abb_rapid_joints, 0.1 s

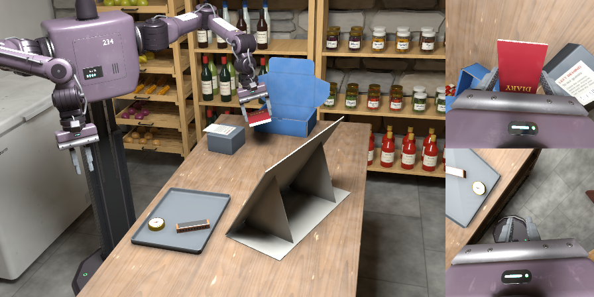R joints 122 43 -123 118 -67 6 -16, 458 -178 1053, 17 0 -99, -2 -100 0, 25. L joints 85 118 -98 120 -70 -13 -117, 268 540 975, 14 16 -98, -43 -88 -20, 84. Torso joints 805. Base. Camera 1725 -379 1694, -80 41 -45, 48 87 -6
T_ROB_R: MoveAbsJ [121.9,42.8,-122.7,118.5,-67.5,5.9,-16.3], vmax, fine, tool0;
T_ROB_R: g_MoveTo 25.5;
T_ROB_L: MoveAbsJ [84.9,118.3,-97.7,119.6,-69.8,-13.0,-116.9], vmax, fine, tool0;
T_ROB_L: g_MoveTo 84.4;
Set_torso [804.8];
Set_base [0.0,0.0,0.0];

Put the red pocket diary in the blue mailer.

T_ROB_R: MoveAbsJ [121.5,42.7,-122.9,118.3,-67.1,5.4,-16.4], vmax, fine, tool0;
T_ROB_L: MoveAbsJ [84.4,121.4,-98.1,110.2,-69.3,-7.2,-137.2], vmax, fine, tool0;
T_ROB_L: g_MoveTo 76.7;
Set_torso [808.6];
Set_base [-0.1,0.1,0.0];
